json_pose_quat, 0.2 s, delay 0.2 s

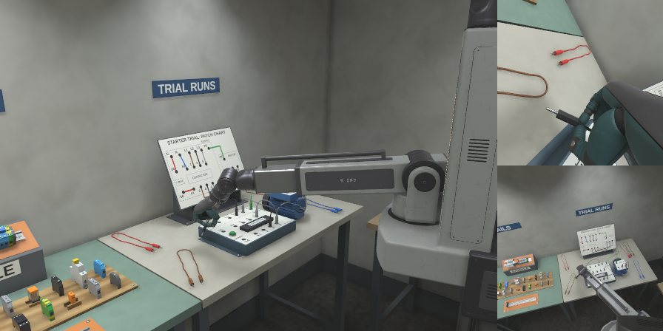R 744 60 77, 0 -24 -97, 100 4 -1, 0, tips 18 39 103, 20 54 103, 7 33 77, -8 29 70, -17 31 61. Base. Camera 34 1213 667, 41 -88 -26, -91 -42 -1
{"arm": {"position": [0.744, 0.060, 0.077], "rotation": [0.081, 0.686, 0.718, -0.087], "gripper": 0.000, "thumb": [0.018, 0.039, 0.103], "index": [0.020, 0.054, 0.103], "middle": [0.007, 0.033, 0.077], "ring": [-0.008, 0.029, 0.070], "little": [-0.017, 0.031, 0.061]}, "base": [0.000, 0.000, 0.000]}

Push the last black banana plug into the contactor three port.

{"arm": {"position": [0.702, -0.042, 0.105], "rotation": [0.183, 0.734, 0.617, -0.219], "thumb": [0.018, 0.044, 0.101], "index": [0.021, 0.048, 0.099], "middle": [0.007, 0.032, 0.072], "ring": [-0.008, 0.029, 0.065], "little": [-0.016, 0.031, 0.059]}}
